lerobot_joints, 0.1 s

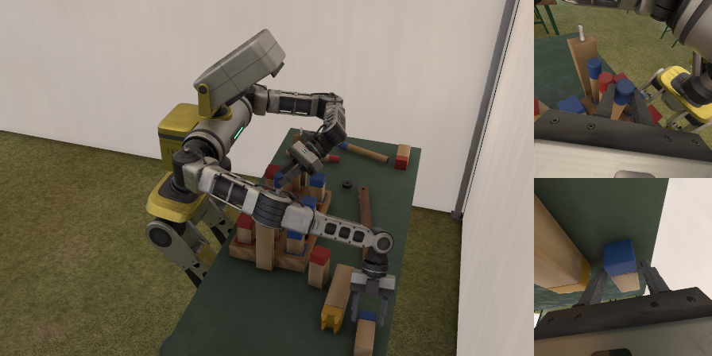R joints 92 25 -120 48 -97 80 -67, 598 -369 44, 3 -50 -87, 100 6 0, 59. L joints 83 21 -77 102 -44 67 -61, 275 -93 236, -61 -61 -50, -70 71 -1, 27. Torso joints 281. Base. Camera 641 -1367 1162, -25 78 -57, 95 30 0
{"right_j1.pos": 92.4, "right_j2.pos": 25.4, "right_j3.pos": -120.3, "right_j4.pos": 48.2, "right_j5.pos": -97.2, "right_j6.pos": 80.1, "right_j7.pos": -67.4, "right_grip.pos": 53, "left_j1.pos": 82.7, "left_j2.pos": 20.7, "left_j3.pos": -76.7, "left_j4.pos": 101.9, "left_j5.pos": -44.1, "left_j6.pos": 67.4, "left_j7.pos": -60.9, "left_grip.pos": 24, "t1.pos": 280.7, "forward.pos": 0.0, "left.pos": 0.0, "turn_left.pos": 0.0}

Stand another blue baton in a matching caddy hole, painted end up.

{"right_j1.pos": 90.2, "right_j2.pos": 24.7, "right_j3.pos": -120.5, "right_j4.pos": 46.8, "right_j5.pos": -97.6, "right_j6.pos": 78.4, "right_j7.pos": -66.9, "right_grip.pos": 53, "left_j1.pos": 80.6, "left_j2.pos": 21.0, "left_j3.pos": -78.0, "left_j4.pos": 102.1, "left_j5.pos": -45.8, "left_j6.pos": 66.6, "left_j7.pos": -62.4, "left_grip.pos": 13, "t1.pos": 280.8, "forward.pos": 0.1, "left.pos": 0.0, "turn_left.pos": 0.0}
